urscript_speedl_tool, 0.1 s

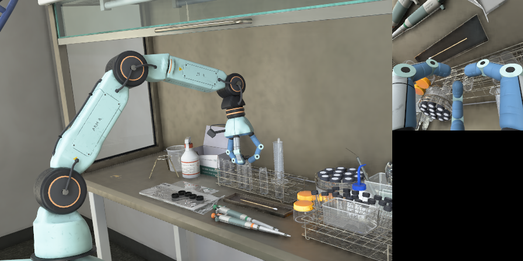R 120 414 1422, 10 97 -21, 34 17 92, 25, tips 0 -20 133, 18 10 133, -18 10 133. Camera 536, -2 20 98, 100 9 0

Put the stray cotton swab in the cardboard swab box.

speedl(in_tool([0.019, -0.017, 0.078, -0.08, 0.25, 0.65]), a=5)
rq_move(210)
set_thumb([0.000, 0.000, 0.000])
set_index([0.000, 0.000, 0.000])
set_middle([0.000, 0.000, 0.000])
